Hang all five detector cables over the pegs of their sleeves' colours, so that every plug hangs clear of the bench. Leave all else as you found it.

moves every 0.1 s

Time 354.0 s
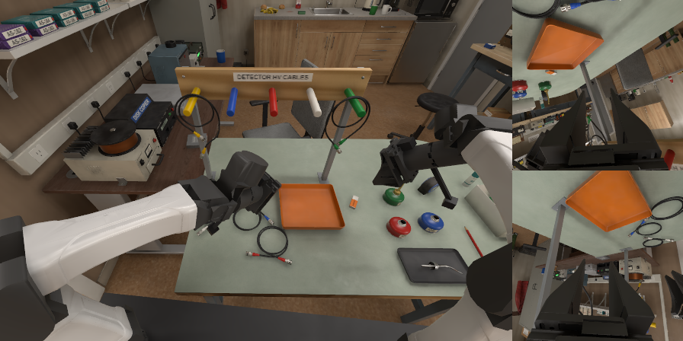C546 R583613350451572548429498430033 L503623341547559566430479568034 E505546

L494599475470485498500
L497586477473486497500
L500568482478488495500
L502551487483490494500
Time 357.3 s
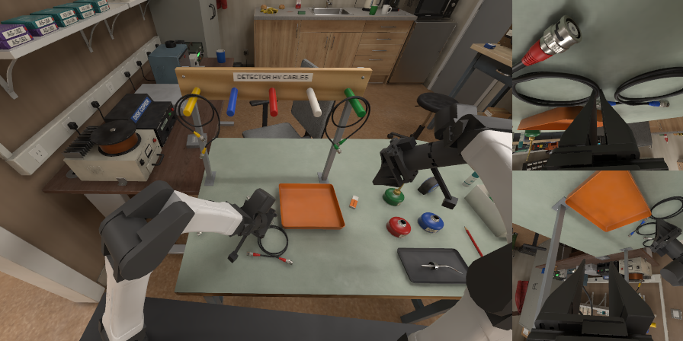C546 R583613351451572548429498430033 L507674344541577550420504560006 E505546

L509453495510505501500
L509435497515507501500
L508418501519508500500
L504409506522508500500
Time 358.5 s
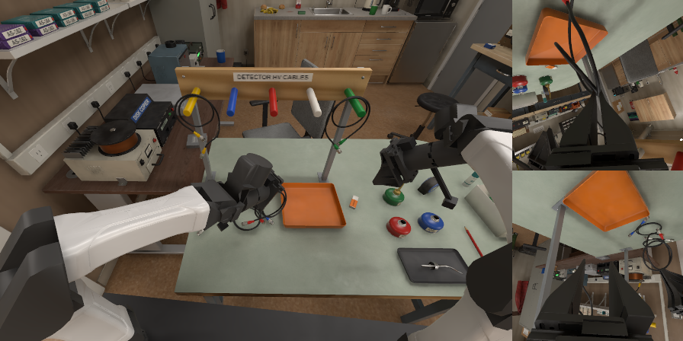C546 R583613351451572549429498430033 L509619348554549569434474570005 E505546

L493394519529510503500
L493393516529511503500
L494393513528511503500
L493397511528511503500
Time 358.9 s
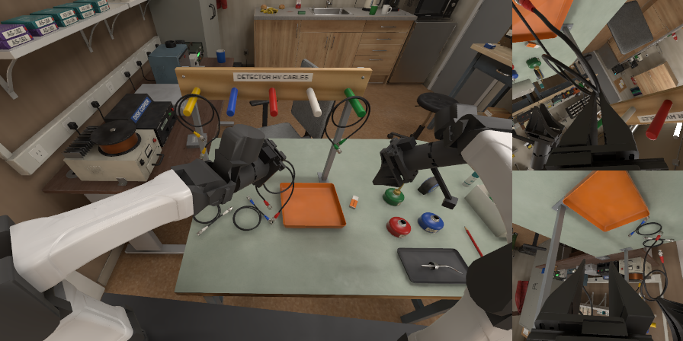C546 R583613351451572549429498430033 L508595353559533574439458568005 E505546

L493402511526511503500
L493412509524510503500
L492423506521509503500
L493433504519508503500
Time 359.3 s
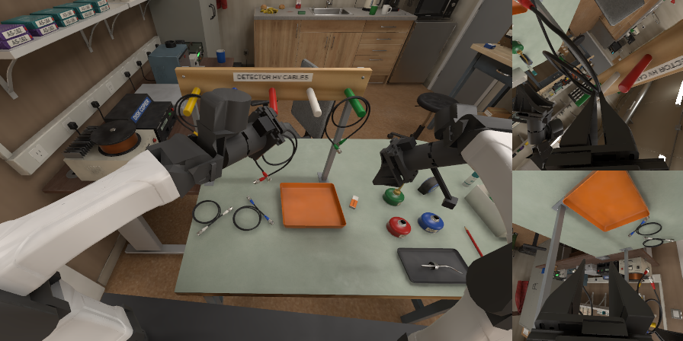C546 R583613351451572549429498430033 L508573356564519574445445562005 E505546

L495444503516507503500
L497458503512506503500
L497470503
L498481503506503503500
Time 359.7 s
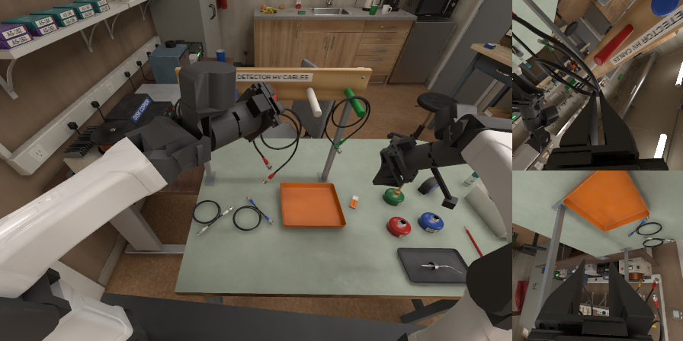C546 R583613351451572549429498430033 L506560356568511573448437558005 E505546

hold
hold
L501499504
hold
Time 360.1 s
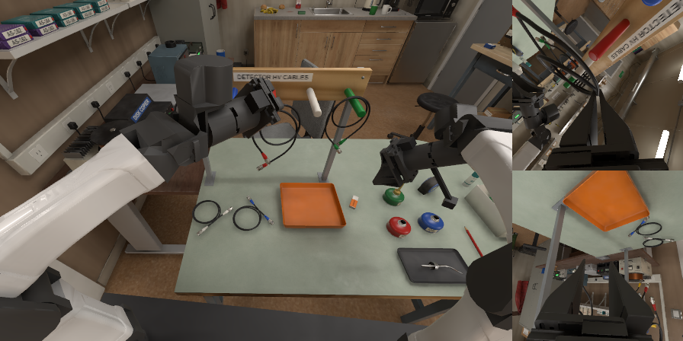C546 R583613351451572549429498430033 L506559356569511572450436558005 E505546

hold
hold
hold
hold
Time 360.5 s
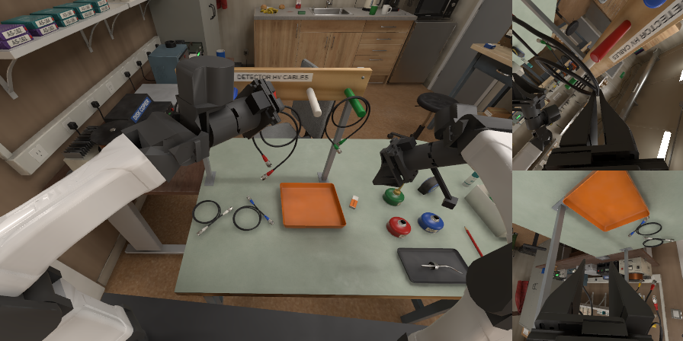C546 R583613351451572549429498430033 L506559356569511572450436558005 E505546

hold
hold
hold
hold
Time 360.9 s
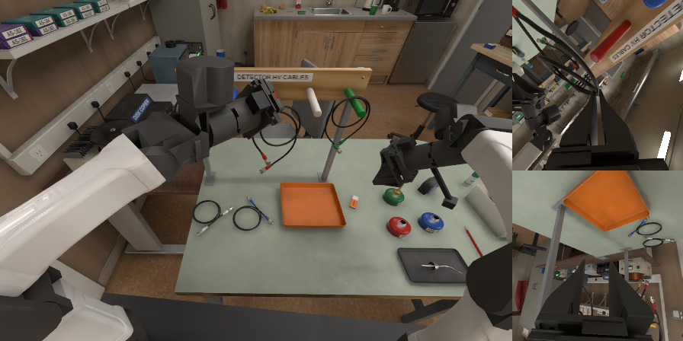C546 R583613351451572549429498430033 L506559356569511572450436558005 E505546

hold
hold
hold
hold
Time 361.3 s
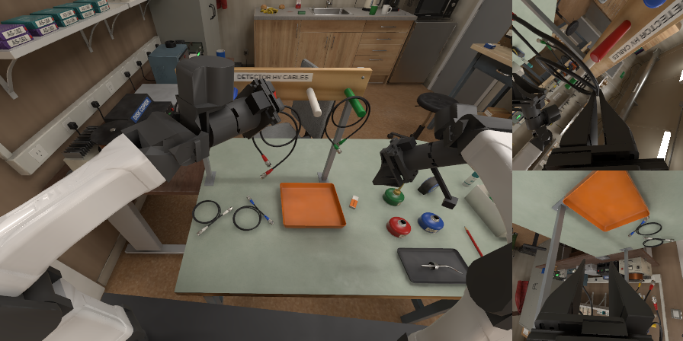C546 R583613351451572549429499430033 L506559356569511572450436558005 E505546

hold
hold
hold
hold
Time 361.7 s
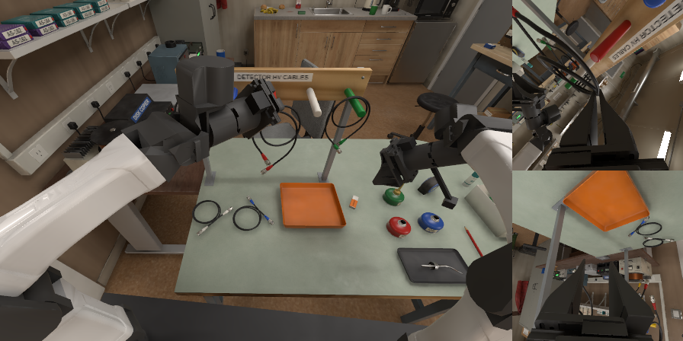C546 R583613351451572549429499430033 L506559356569511572450436558004 E505546

hold
hold
hold
hold
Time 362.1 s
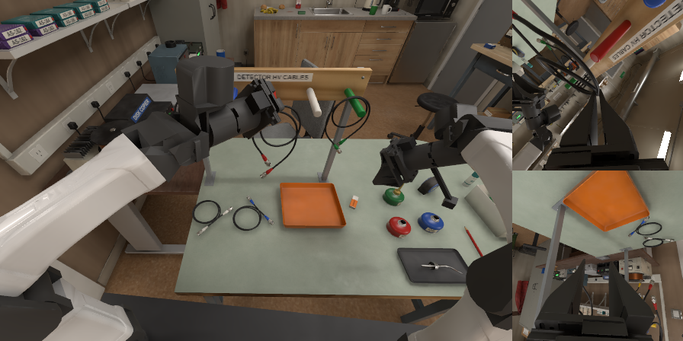C546 R583613351451572549429499430033 L506559356569511572450436558004 E505546

hold
hold
hold
hold
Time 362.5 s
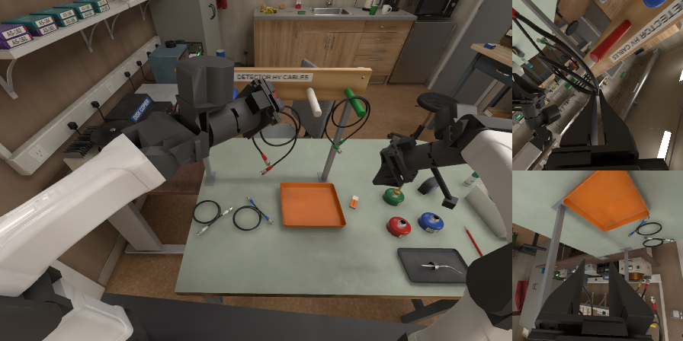C546 R583613351451572549429499430033 L506559356569511572450436558004 E505546

hold
hold
hold
hold
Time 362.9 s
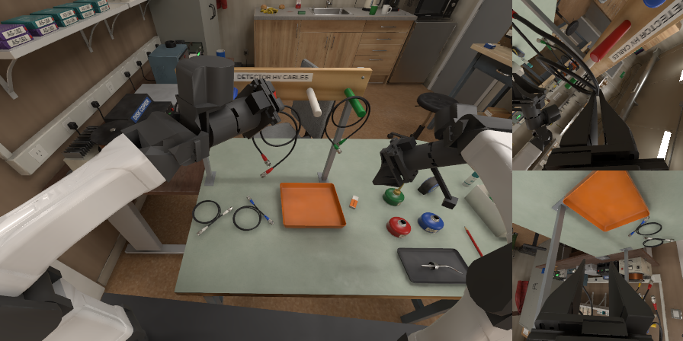C546 R583613351451572549429499430033 L506559356569511572450436558004 E505546

hold
hold
hold
hold
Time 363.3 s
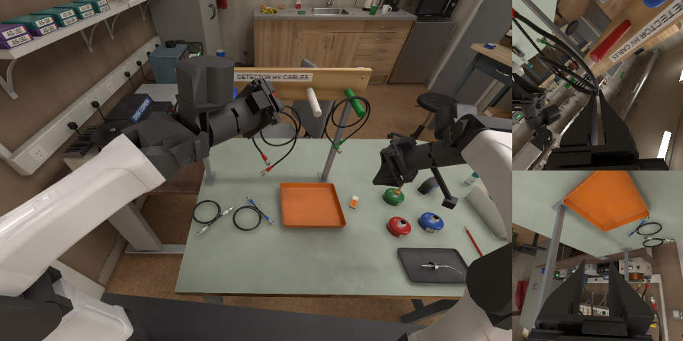C546 R583613351451572549429499430033 L506559356569511572450436558004 E505546

hold
hold
hold
hold
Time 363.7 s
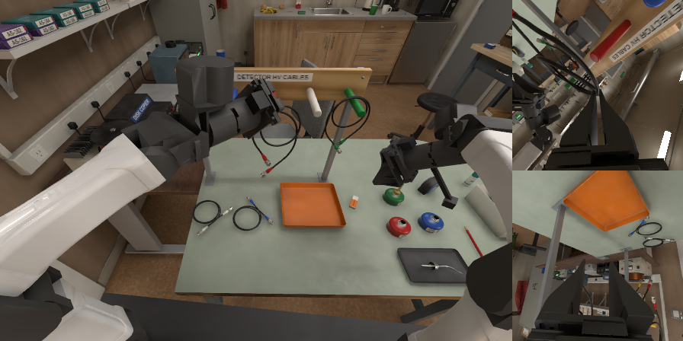C546 R583613351451572549429499430033 L506559356569511572450436558004 E505546

hold
hold
hold
hold
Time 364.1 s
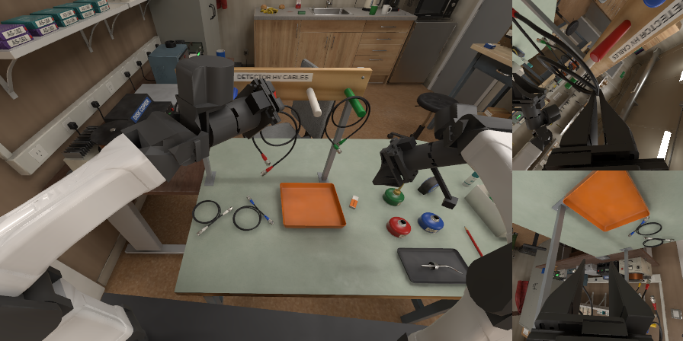C546 R583613351451572549429499430033 L506559356569511572450436558004 E505546

hold
hold
hold
hold
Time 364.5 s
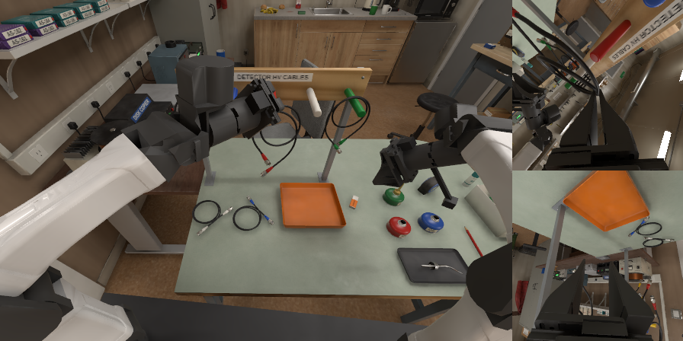C546 R583613351451572549429499430033 L506559356569511572450436558004 E505546

hold
hold
hold
hold
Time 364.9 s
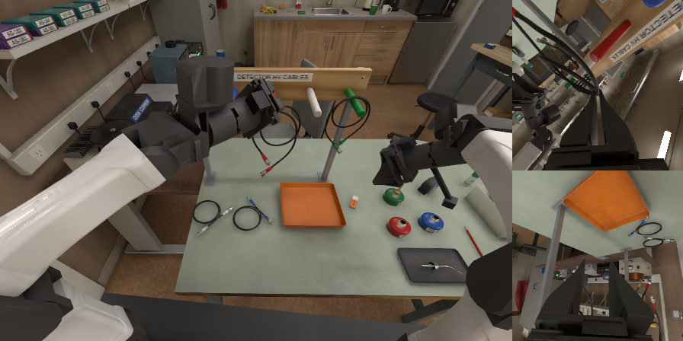C546 R583613351451572549429499430033 L506559356569511572450436558004 E505546

hold
hold
hold
hold
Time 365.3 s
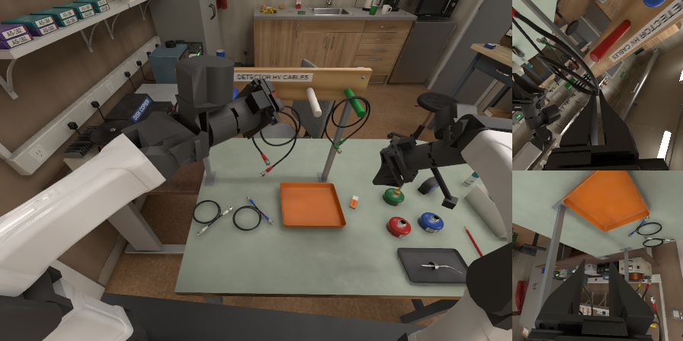C546 R583613351451572549429499430033 L506559356569511572450436558004 E505546

hold
hold
hold
hold
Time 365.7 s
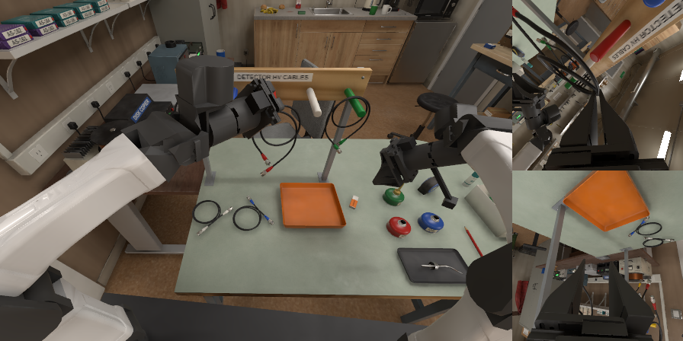C546 R583613351451572549429499430033 L506559356569511572450436558004 E505546

hold
L502490508504502498500
L504487514505503496500
L504486524506504495500
L503486535507504494500
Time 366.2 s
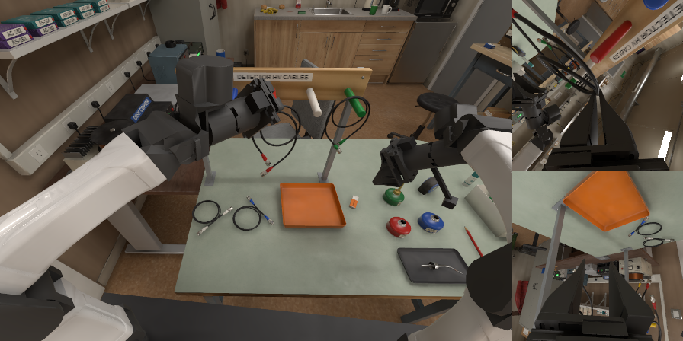C546 R583613351451572549429499430033 L506560357570511571451436559004 E505546

L502485544
L501484549
L499481552509502495500
L499479551510501495500
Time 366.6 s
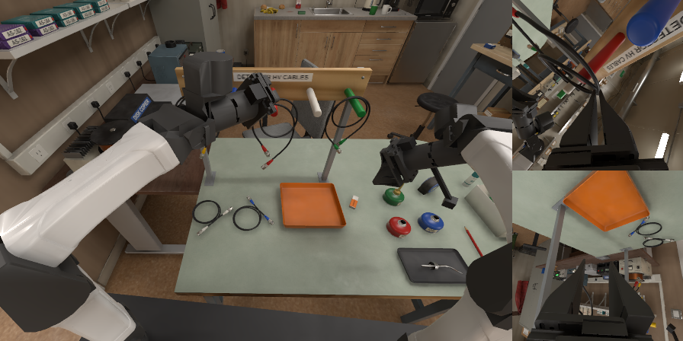C546 R583613351451572549429499430033 L506561369570510570450436559004 E505546

L499482545511501495500
L499488538511500495500
L498498528
L498507520508500497500
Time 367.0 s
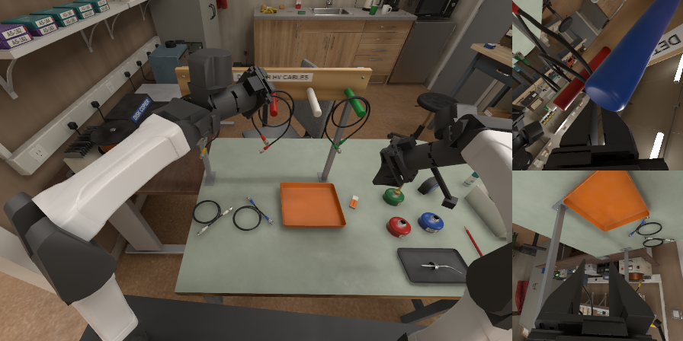C546 R583613351451572549429499430033 L505562380570506571448436556004 E505546

L498516513505500499500
L498526508502500501500
L498522505
L498513503501500501500
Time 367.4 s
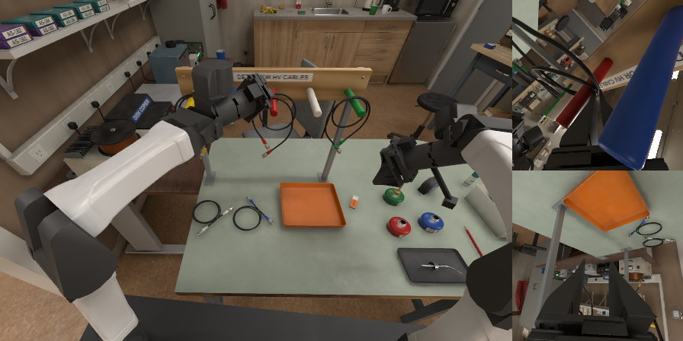C546 R583613351451572549429499430033 L505566383570503571447435554004 E505546

hold
hold
hold
hold
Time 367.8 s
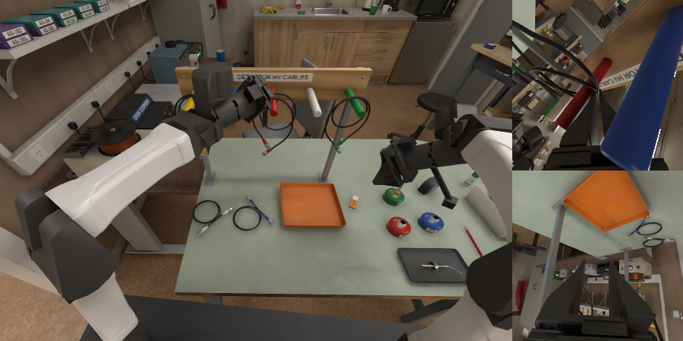C546 R583613351451572549429499430033 L505566383570501571447434554004 E505546

hold
hold
hold
hold
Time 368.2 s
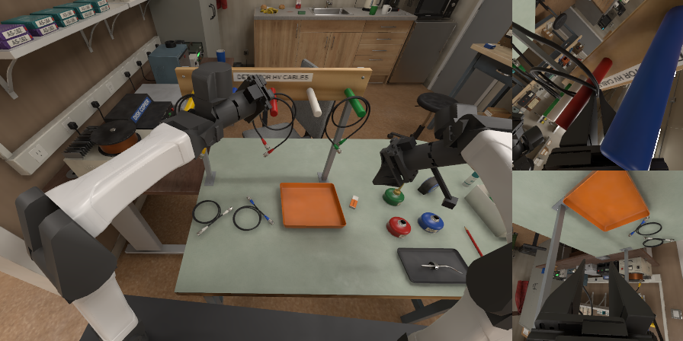C546 R583613351451572549429499430033 L505566383570501571447434554004 E505546

hold
hold
hold
hold
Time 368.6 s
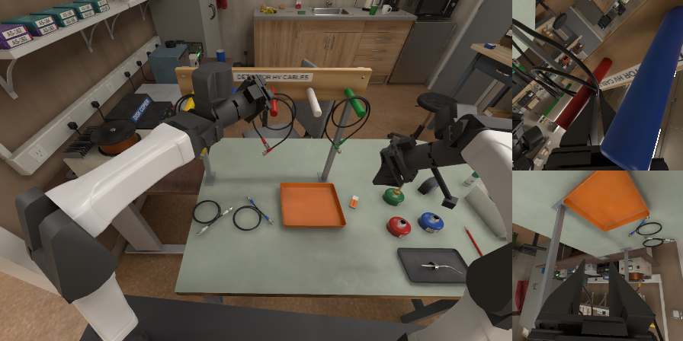C546 R583613351451572549429499430033 L505566383570501571447434554004 E505546

hold
hold
hold
hold
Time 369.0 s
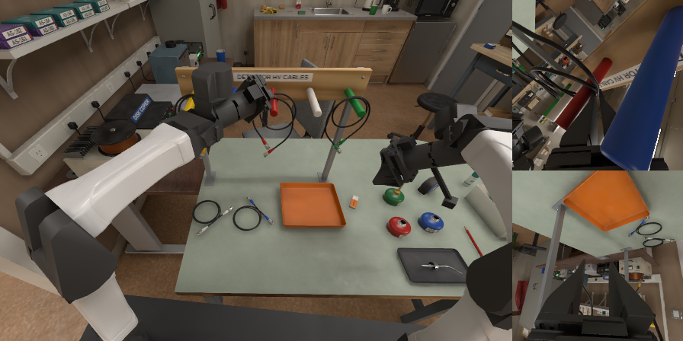C546 R583613351451572549429499430033 L505566383570501571447434554004 E505546

hold
hold
hold
hold
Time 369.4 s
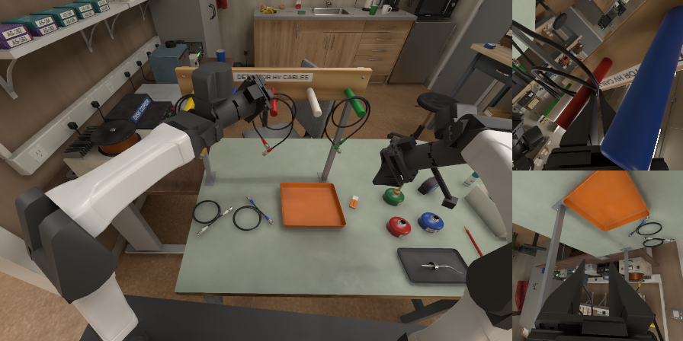C546 R583613351451572549429499430033 L505566383570501571447434554004 E505546

hold
hold
hold
hold
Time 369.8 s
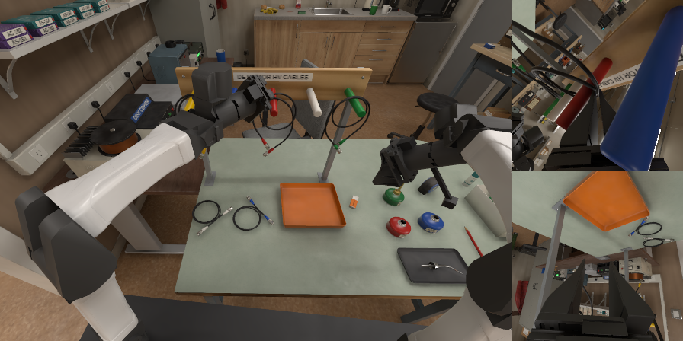C546 R583613351451572549429499430033 L505566383570501571447434554004 E505546

hold
hold
hold
hold
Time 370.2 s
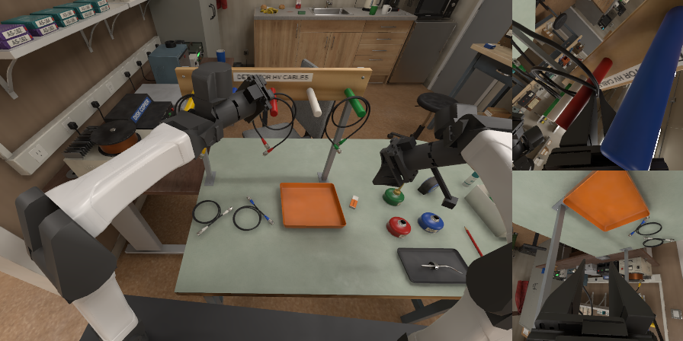C546 R583613351451572549429499430033 L505566383570501571447434554004 E505546

R499504500 L497511500498500503526
R493507499498500500500 L495511500
R484511498498499500500 L493510499
R470519496498497499500 L495511494
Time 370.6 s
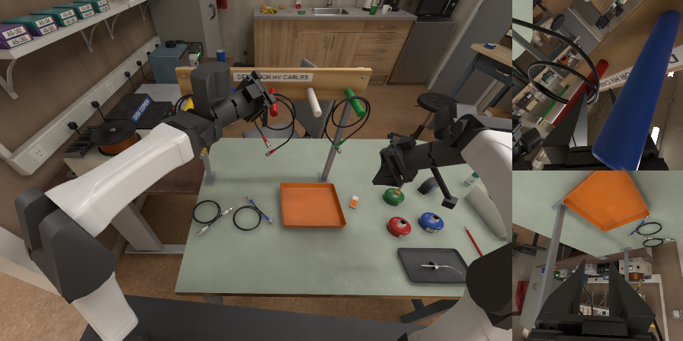C546 R583613351450572548429498430033 L504566383569501572446434553030 E505546

R456526493498495499500 L495507489497501502500
R442529492500494498500 L494504481497501502500
R433527493502493497500 L492501472496501502500
R427526495504493497500 L491495460
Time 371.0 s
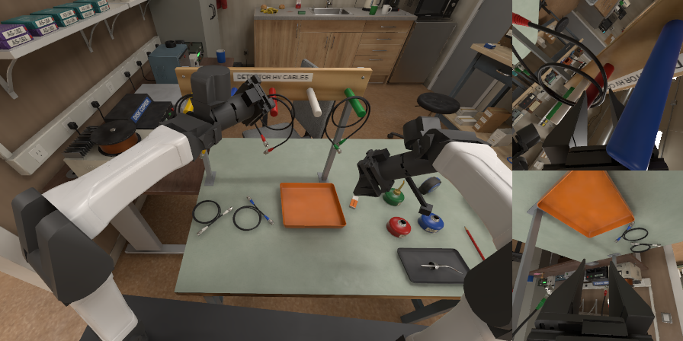C546 R569622347447575540435494425033 L504568382570504572448435555030 E505546

R424527497505494497503 L489491450497500500500
R423530498505494497500 L485494444495499500500
R423531500505495498500 L479504445492497499500
R423530503506496498500 L468519457486493499500
